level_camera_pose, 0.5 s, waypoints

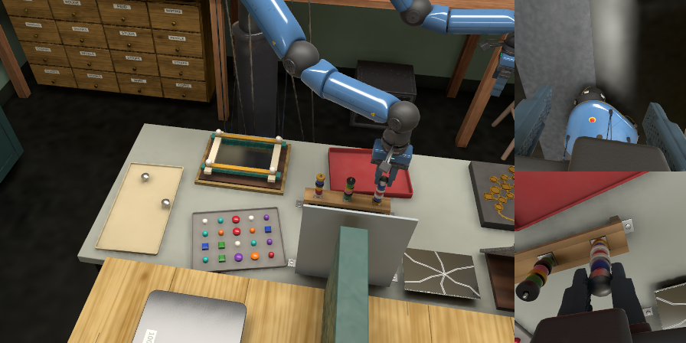R 351 924 831, 0 100 0, 96 0 -28, 24. L 807 908 1250, 0 100 0, -40 0 -92, 94. Base. Camera 1078, 0 73 68, 100 0 0
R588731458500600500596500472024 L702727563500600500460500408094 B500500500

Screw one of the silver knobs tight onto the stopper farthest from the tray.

R588731458500600500519500402014 L702727563500600500461500408094
